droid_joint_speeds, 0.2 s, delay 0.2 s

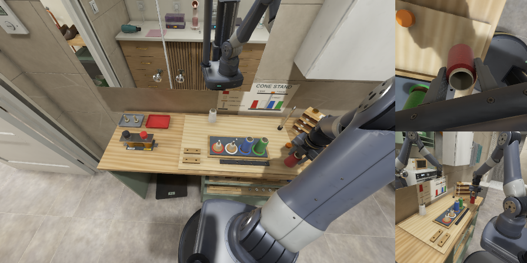R joints 29 35 97 0 48 -160, 421 -201 101, 0 0 -100, -77 -64 0, 43. Torso joints 481. Base. Camera 13 169 718, 58 14 -80, 23 -97 0

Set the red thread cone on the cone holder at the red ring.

[-0.51, -0.34, 0.31, 0.01, 0.04, 0.37, 0.67, 0.000, 0.000, 0.000, 0.00]
